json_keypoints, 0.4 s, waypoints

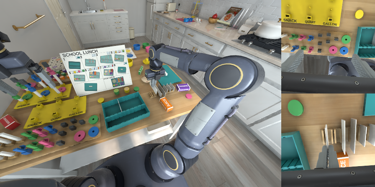R 453 -251 110, 0 -1 -100, 4 -100 1, 2. L 401 273 297, 0 0 -100, 0 -100 0, 110. Base. Head -19 49. Camera 46 -25 543, 62 -21 -75, -32 -95 0
{"right": {"points": [452.4, -249.8, 229.6, 452.2, -239.9, 109.5, 453.0, -261.7, 109.7]}, "left": {"points": [401.4, 273.2, 417.4, 401.2, 208.2, 297.4, 401.2, 338.2, 297.4]}, "base": [0.0, 0.0, 0.000], "head": [-0.323, 0.850]}

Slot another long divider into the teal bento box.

{"right": {"points": [419.8, -108.1, 235.5, 424.1, -97.9, 115.5, 425.6, -118.7, 115.6]}, "left": {"points": [401.4, 273.5, 417.3, 401.2, 208.5, 297.3, 401.2, 338.5, 297.3]}, "base": [0.1, -0.1, 0.000]}
